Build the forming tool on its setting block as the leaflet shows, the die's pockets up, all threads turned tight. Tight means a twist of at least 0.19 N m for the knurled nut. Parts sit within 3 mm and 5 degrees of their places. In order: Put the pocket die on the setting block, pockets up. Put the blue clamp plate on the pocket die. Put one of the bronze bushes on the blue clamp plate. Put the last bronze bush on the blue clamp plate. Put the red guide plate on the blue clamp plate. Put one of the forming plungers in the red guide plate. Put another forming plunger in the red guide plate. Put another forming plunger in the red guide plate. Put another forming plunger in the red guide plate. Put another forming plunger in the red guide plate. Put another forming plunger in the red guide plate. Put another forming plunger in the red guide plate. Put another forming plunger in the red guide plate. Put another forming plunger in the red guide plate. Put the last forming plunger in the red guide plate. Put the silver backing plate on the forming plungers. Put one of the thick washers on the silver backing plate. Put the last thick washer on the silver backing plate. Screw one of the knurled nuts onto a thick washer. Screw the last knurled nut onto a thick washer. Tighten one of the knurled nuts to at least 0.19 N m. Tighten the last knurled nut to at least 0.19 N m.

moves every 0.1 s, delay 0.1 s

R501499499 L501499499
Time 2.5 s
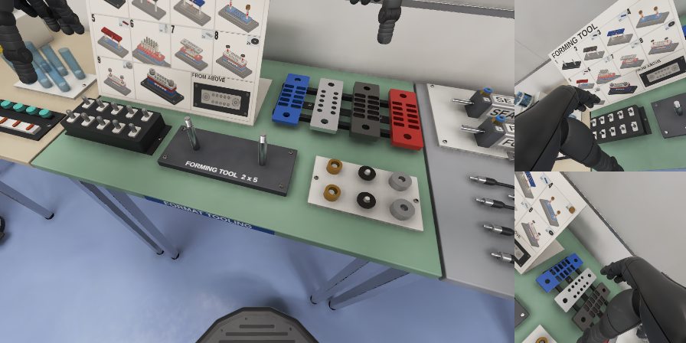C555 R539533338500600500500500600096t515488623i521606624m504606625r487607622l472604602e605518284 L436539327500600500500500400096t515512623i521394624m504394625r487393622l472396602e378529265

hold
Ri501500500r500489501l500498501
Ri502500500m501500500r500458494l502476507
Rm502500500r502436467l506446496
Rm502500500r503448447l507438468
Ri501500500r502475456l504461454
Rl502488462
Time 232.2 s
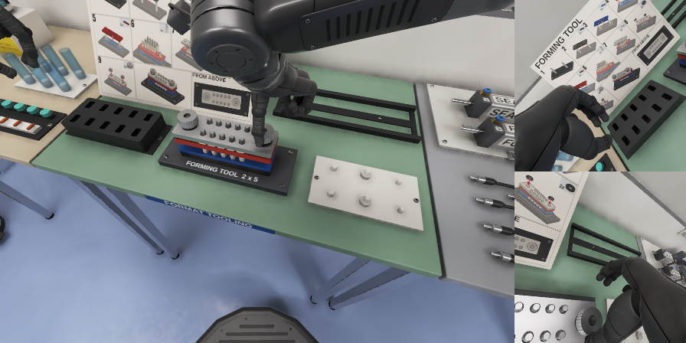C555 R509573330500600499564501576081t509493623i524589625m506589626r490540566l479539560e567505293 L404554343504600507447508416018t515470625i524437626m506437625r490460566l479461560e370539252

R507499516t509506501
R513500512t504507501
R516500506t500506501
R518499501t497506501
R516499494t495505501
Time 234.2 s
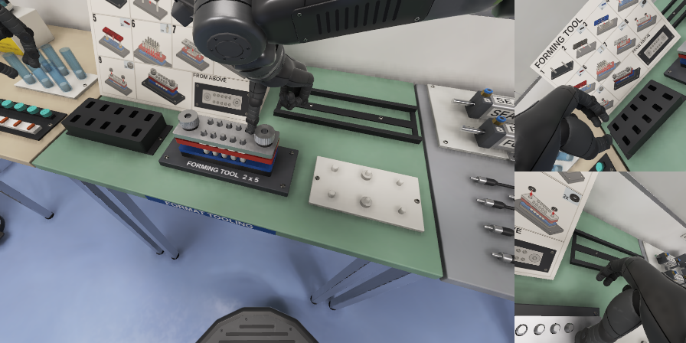C555 R511574336499600499565501576078t522496624i524589625m506589626r490540566l479539560e569506293 L404555343504600506447508416018t515470625i524437626m506437625r490460566l479461560e370539252

R512499498t495506500
hold
Rt492501500
Rt491500500
Rt491499500
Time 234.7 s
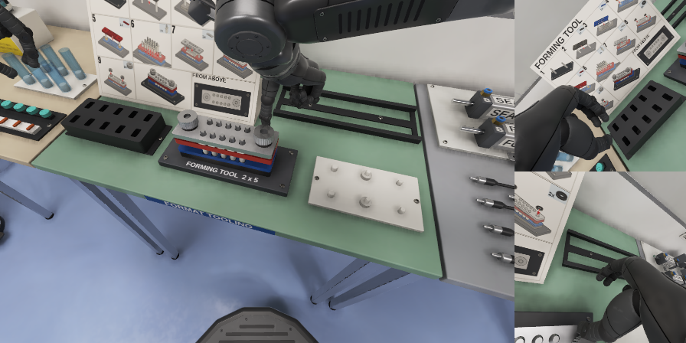C555 R514574336499600499565501576069t520505624i524589625m506589626r490540566l479539560e571506293 L404554342504600507447508416018t515470625i524437626m506437625r490460566l479461560e370539252

Rt492498500
Rt493496500
Rt494495500
Rt495494499
Rt495494499
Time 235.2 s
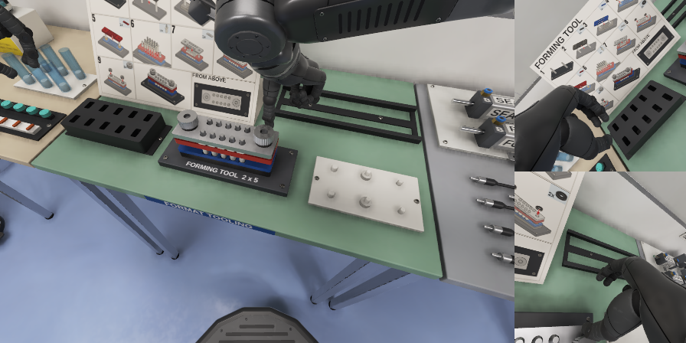C555 R514574336499600499565501576069t514506625i524589625m506589626r490540566l479539560e571506293 L404554342504600506447508416018t515470625i524437626m506437625r490460566l479461560e369539251

Rt496493499
R501499495500498500500t496492499
R504499492500493500500t496492498
R504499488500489500500t496491498e512495494
R501499484500486500500t497490498
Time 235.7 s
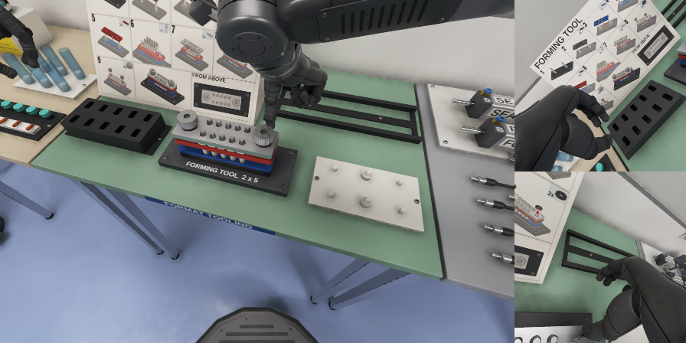C555 R515574335500600499562501578068t514506625i524589625m506589626r490540566l479539560e574506291 L404555342504600506447508416018t515470625i524437626m506437625r490460566l479461560e370539251

R495500483500486500500t498488498
R487500484500485500500t500487498
R481500489500486501500t503489499
R478499495500486501500t505492499
R477499501500487501500t508497500
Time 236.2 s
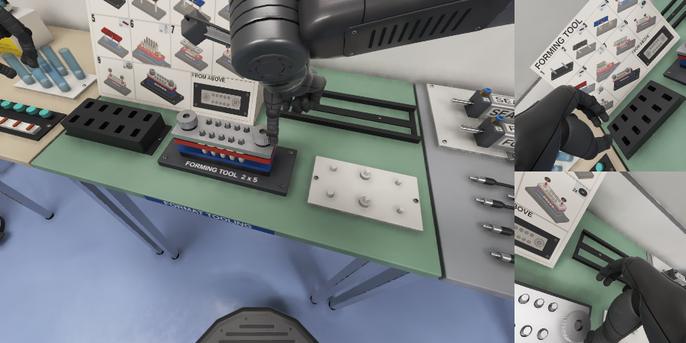C555 R511574330500600499543501590079t508495623i524589625m506589626r490540566l479539560e575505291 L403554343504600507447508416018t515470625i524437626m506437625r490460566l479461560e369539252

R479499507500487500500t509501501
R484499512500487500500t508504501
R490499517500487500500t506507501
R496500518501487501500t504508501
R503500516501487501500t500509501
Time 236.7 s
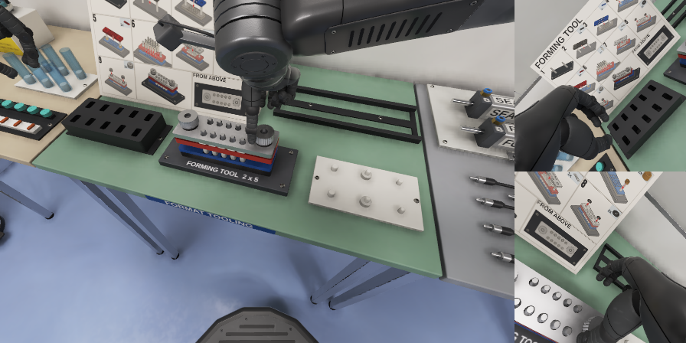C555 R503574335500600499522501597080t520494623i524589625m506589626r490540566l479539560e574508294 L404555343504600507447508416018t515470625i524437626m506437625r490460566l479461560e370539252

R509499511500487501500t497508501e517506499
R513499505500486500500t494506501e520503496
R514499499500486500500t492504500
R512500492501486500500t491500500
R508500486500486500500t491496499
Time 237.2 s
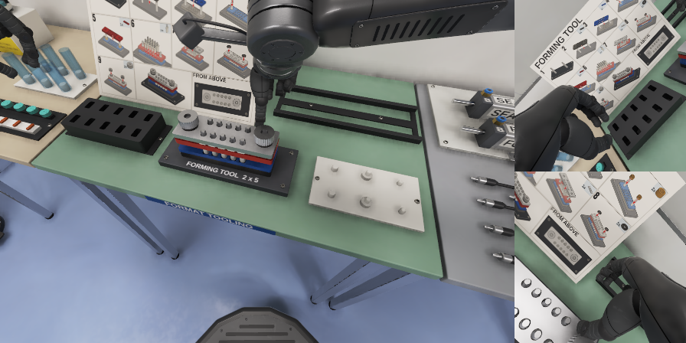C555 R507574339499600499501501600066t520509625i524589625m506589626r490540566l479539560e584510292 L404554342504600507447508416018t515470625i524437626m506437625r490460566l479461560e370539252

R502501481500486500500t492493499
R499498478500488500500t494488499
R498491478500492501500t499487499
R499487481500494500500t503488500
R498489486500490500500t505492500
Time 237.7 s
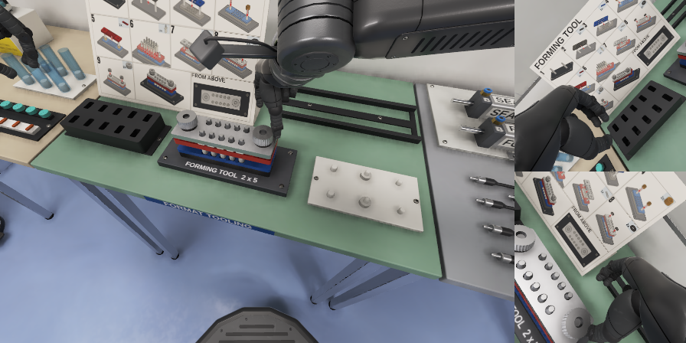C555 R507572331499600499483500599073t509501624i524589625m506589626r490540566l479539560e589510289 L403554342504600507447508416018t515470625i524437626m506437625r490460566l479461560e369539251

R499495490500484500500t504501501
R499499492500480501500t503506501e515508497
R500499493500479501500t502507501e513508497
R499498492500479500500
R498498492500479500500t501503500
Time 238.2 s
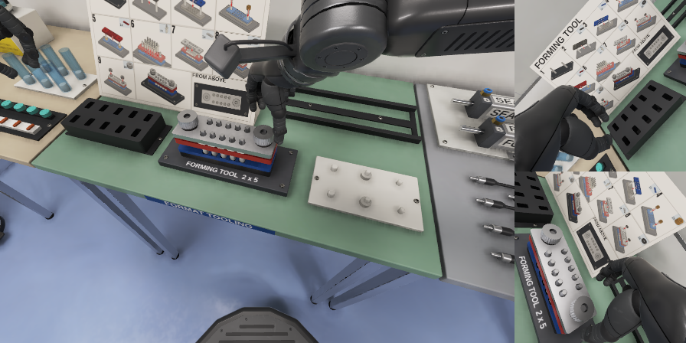C555 R506570327499600500457500590072t514502625i524589625m506589626r490540566l479539560e595513288 L404554343504600506447508416018t515470625i524437626m506437625r490460566l479461560e369539252

R498499492500479500500
R499499492500479501500
R499498492500479501500
R499499493500482501500
R499499496500489500500
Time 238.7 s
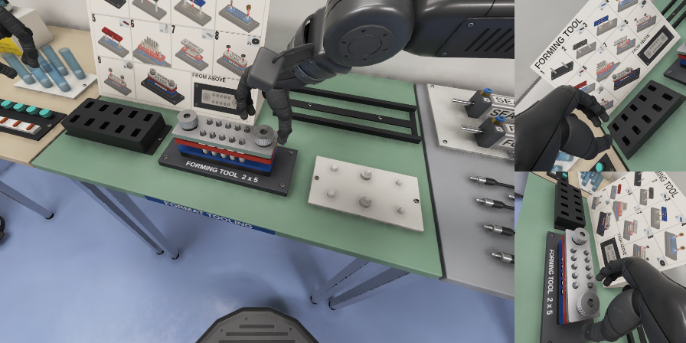C555 R505570324499600499429500571070t515505625i524589625m506589626r490540566l479539560e600519288 L404554343504600507447508416018t515470625i524437626m506437625r490460566l479461560e369539252

R500499498
hold
hold
R500500499i499498500m500498500
R499502499t500506500i499493500m500493500
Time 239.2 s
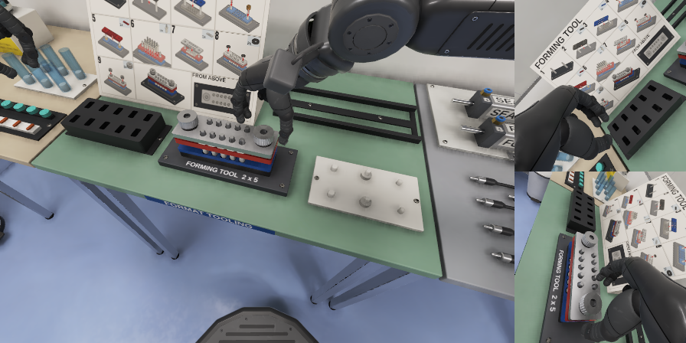C555 R504570323499600499425500566069t515505625i524589625m506589626r490540566l479539560e600520288 L403554343504600507447508416018t515470625i524437626m506437625r490460566l479461560e369539252

R499504498501500500500t500510500i500488500m500488500
R500505498t500510500i500489500m500489500e497497500
R501506498t500508500i500495500m500494500e499499500
R501507499t500503500i500498500
R501507499t500502500
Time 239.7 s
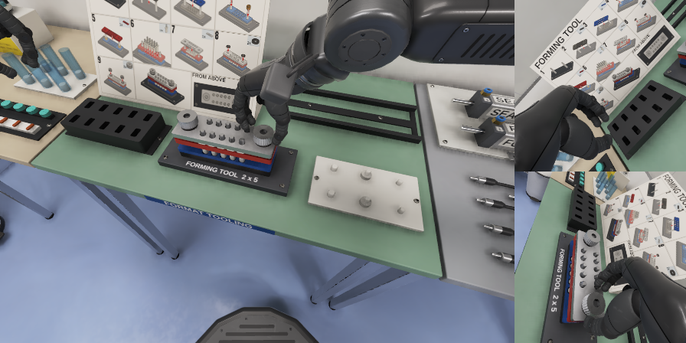C555 R504573323500600500425500566046t515516625i524577625m506577626r490540566l479539560e599520289 L403554342504600506447508416018t515470625i524437626m506437625r490460566l479461560e369539252

R501507499t500502499i500497499m500497499r500500499l500500499
Rt500508499i500495500m500495499r500500497l500500498
Rt500501500i500501500m500501500r500500501l500501500
Rt500499500i500502500r500500501l500500501
Rt500497500
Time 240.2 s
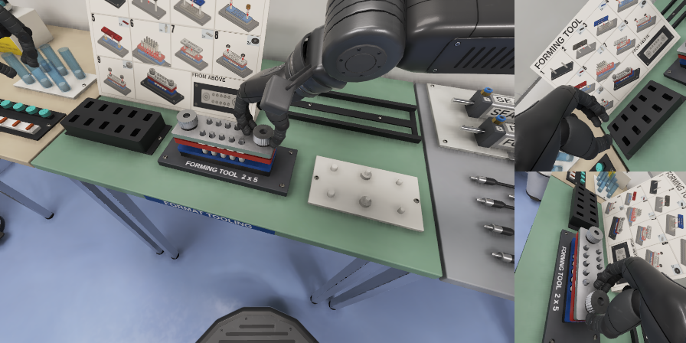C555 R504575323500600500425500566042t515518624i524576625m506574625r490540566l479539559e599520289 L403554342504600507447508416018t515470625i524437626m506437625r490460566l479461560e369539252

hold
Rt500505500i500496500m500496500
Rt500505500
Rt500505500i500496500m500495500
Rt500499500i500496500m500495500
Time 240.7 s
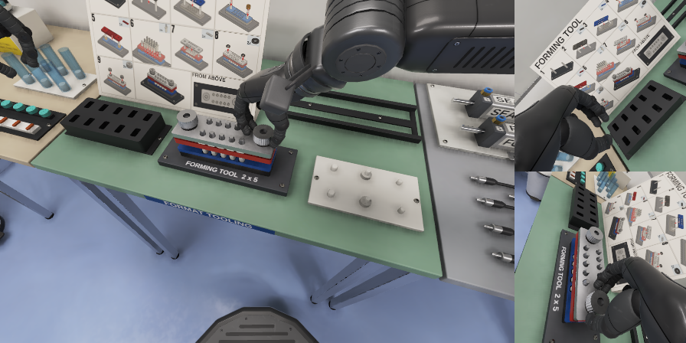C555 R504575323500600500425500566037t515519624i524572625m506571625r490540566l478539560e599520289 L403554342504600507447508416018t515470625i524437626m506437625r490460566l479461560e369539252

Ri500496500m500496500
Ri500496500m500496500
Ri500496500m500496500
Ri500496500m500496500
Ri500496500m500495500
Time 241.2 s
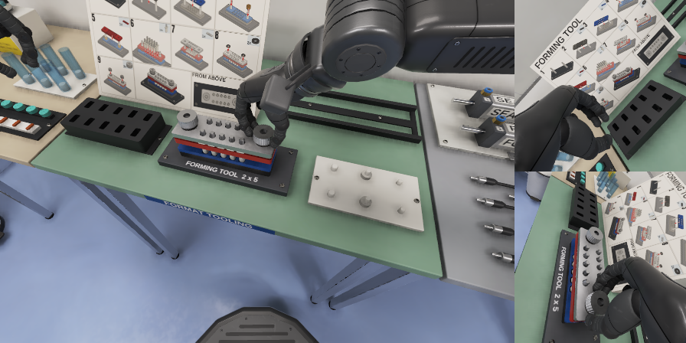C555 R504575323500600500425500566033t515518624i524566625m506565625r490540566l478539560e599520289 L403554342504600506447508416018t515470625i524437626m506437625r490460566l479461560e369539252

Ri500496500m500501500
Ri500496500
Rt501507500i500499500m500496499
Rt502518497i499494498m500490497r500500498l501501498
Rt502520496i498492497r500500497
R501500499500506500500t502521495i498490497m500489496l501500497
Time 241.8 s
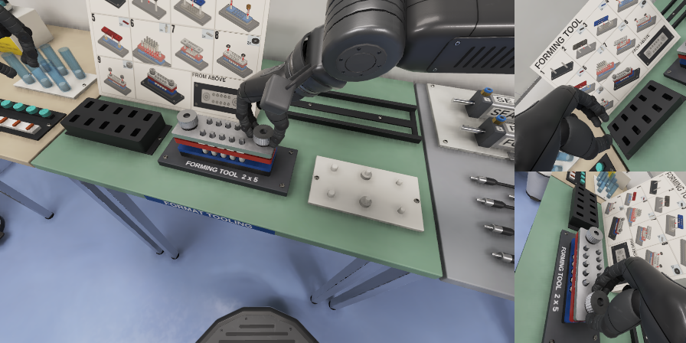C555 R504575323500600500425500566029t515520624i524564625m506564626r490540565l479540558e600520289 L404554342504600507447508416018t515470625i524437626m506437625r490460566l479461560e369539252

R501500500500517500500t502522494m500488495r500500497l501500497
R501499500500526500500i499490497r500500497
R502499500500530500500t503525493i498489496m499487494r500500497l500500498e483482501
R502499501500531500500t505528492i498488496m498485493r500500497l500500498
R502499501500531500500t507531491i498488496m498483493l500500498
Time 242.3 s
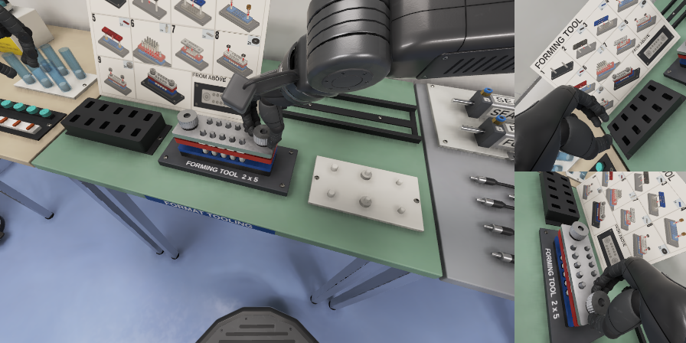C555 R504575323499600500454500589027t511521624i524562625m507564625r490540560l479540555e594514290 L404554343504600507447508416018t515470625i524437626m506437625r490460566l479461560e370539252

R503499501500532500500t508531491r500501497l500501498e472482503
R503499500500532500500t510531491l500501498
R504499500500528499500t512531490m499483492l500501498
R503499500500520499500t514531490r500501498
R504499500500514500500
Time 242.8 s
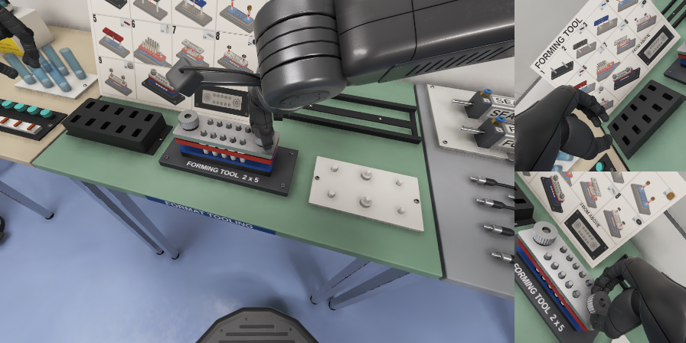C555 R504575324500600500496500600026t508522624i524560624m506565626r490541557l478541552e583508291 L404555343504600506447508416018t515470625i524437626m506437625r490460566l479461560e370539252

R502499499500498500500
Rt515530490m500481491r499502499l500501499
hold
hold
Rt514530490
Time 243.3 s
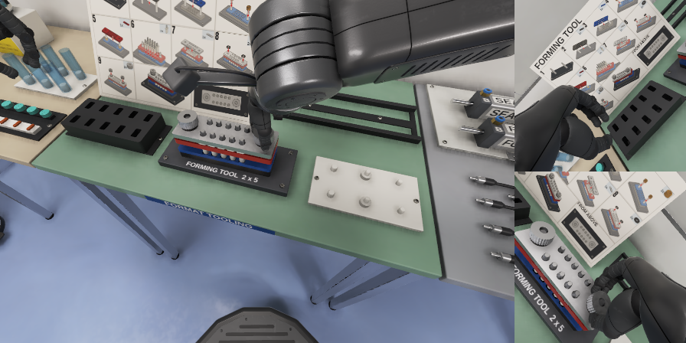C555 R504575324500600501494499600026t511522624i525561625m508565626r490543556l478542551e583509291 L404554343504600507447508416018t515470625i524437626m506437625r490460566l479461560e370539252

Rt511523495i497492497m498485494
R501498499t504508499i499497499m499495498
Rt499500500i500501500m500501500
Rt500499500
Rt500499500i500502500m500502500
R501498499t500498500i500502500m500502500
R501497499t501496499i500508500m500507499r500499501l500499501
R501489499500499500500t503494500i500513500m499509499r500499502
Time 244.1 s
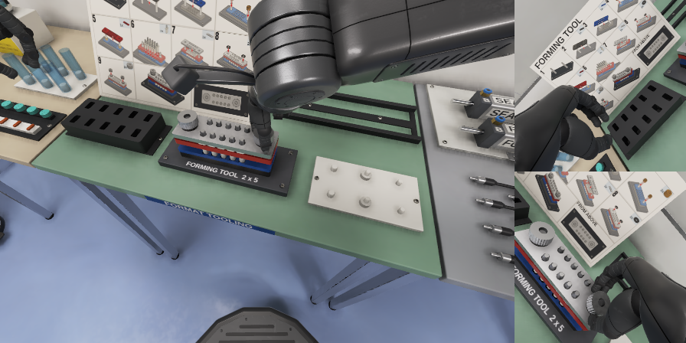C555 R504575324500600500494500600033t511519624i525564625m508568626r490543556l478542551e583509291 L404555343504600507447508416018t515470625i524437626m506437625r490460566l479461560e369539252

R499482500500497500500t503497500i499511500r500498506l501498505
R488479503500493501500t503501500r500499504l501499504
R474483507500489501500t502502500m499501500r500498504l501499506e484496503
R460491511500486500500r500499505
R452496514500485500500l500499504
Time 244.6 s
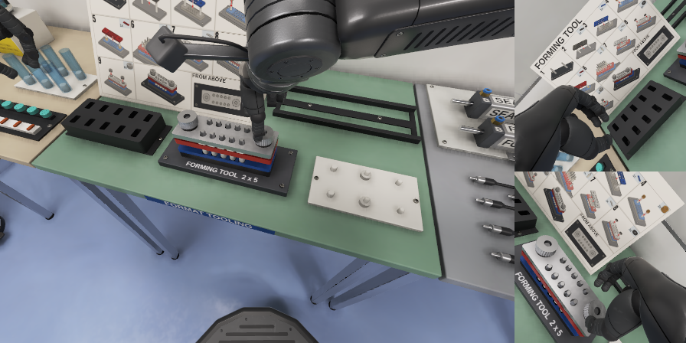C555 R497568326499600500484500599045t514516624i524576625m507577625r490540562l479540557e578507292 L404554343504600507447508416018t515470625i524437626m506437625r490460566l479461560e369539252

R452500514500485500500r500501503l500500502
R457500512500487500500r500500502
R463500510500489501500r500500501e469508509
R468500508500491501500
R477503507501493501500
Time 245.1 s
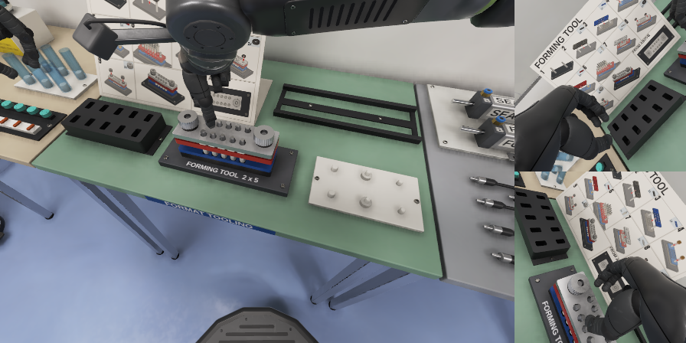C555 R477568332500600499463501593045t515517624i524576625m506577625r490540566l478539559e563511297 L404555343504600507447508416018t515470625i524437626m506437625r490460566l479461560e370539252

R483506504501494501500
R492505502
hold
hold
hold
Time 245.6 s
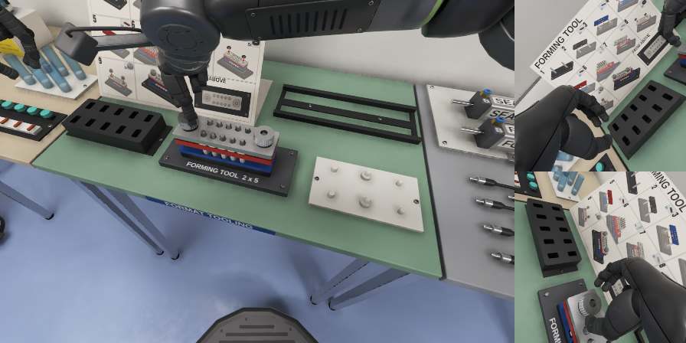C555 R470571334499600500457500590045t515517624i524576625m506577625r490540566l478539559e560514298 L404555343504600506447508416018t515470625i524437626m506437625r490460566l479461560e370539252

R500500499
R499503499500499499500
R499507498
R500510498
R501510499
R501508499
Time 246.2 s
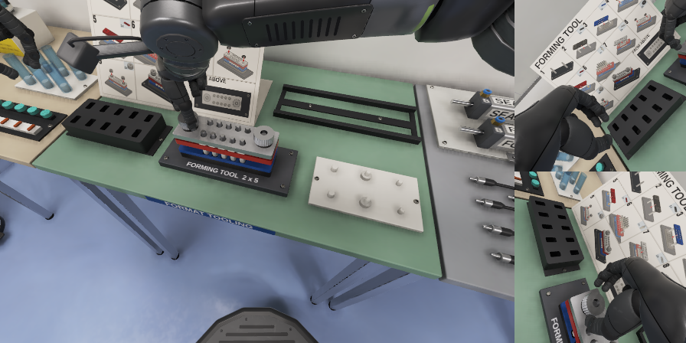C555 R470574334500600500456501590045t515517624i524576625m506577625r490540566l478539559e559515299 L404555343504600507447508416018t515470625i524437626m506437625r490460566l479461560e370539252

R501504499
hold
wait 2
Rt500505500i500496500m500496500
hold
Ri500496500m500496500
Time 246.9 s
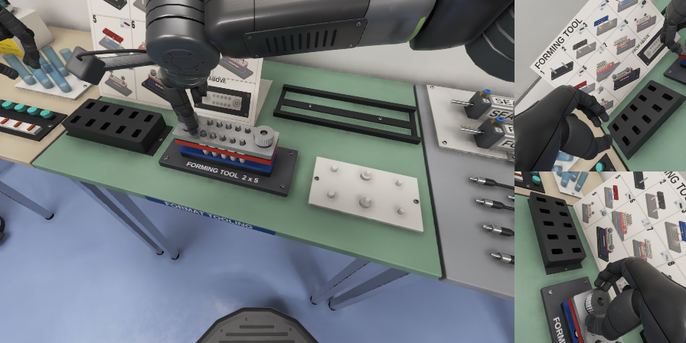C555 R470576334500600500456501590041t515519624i524574625m506575625r490540566l478539559e559516300 L404555343504600507447508416018t515470625i524437626m506437625r490460566l479461560e370539252

Rt500498500i500496500m500496500
Rm500496500
Ri500496500m500496500
Ri500496500m500496500
Rm500496500
Ri500496500m500496500
